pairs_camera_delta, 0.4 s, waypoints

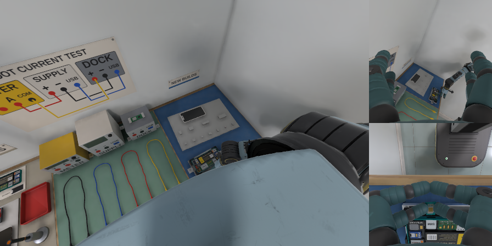R 183 238 691, 7 59 80, -87 42 -24, 0, tips 19 -7 107, 19 6 107, -19 11 110, -19 -11 110. L -453 -65 116, 73 -56 40, 65 36 -67, 112, tips 19 66 131, 19 -66 131, -19 -66 131, -19 66 131. Base. Head -28 60. Camera 742, 0 -50 -87

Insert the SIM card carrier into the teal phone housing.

R: position x=-3 y=-2 z=+4 rotation rx=+0.0 ry=-1.0 rz=+1.2 thumb thumb_x=+0 thumb_y=-1 thumb_z=+1 index index_x=+0 index_y=+2 index_z=+1 middle middle_x=+0 middle_y=-4 middle_z=-2 ring ring_x=+0 ring_y=+4 ring_z=-2 | L: position x=+0 y=+0 z=+0 rotation rx=+0.1 ry=+0.0 rz=+0.0 | base forward=+0 left=+0 turn_left=+0.0
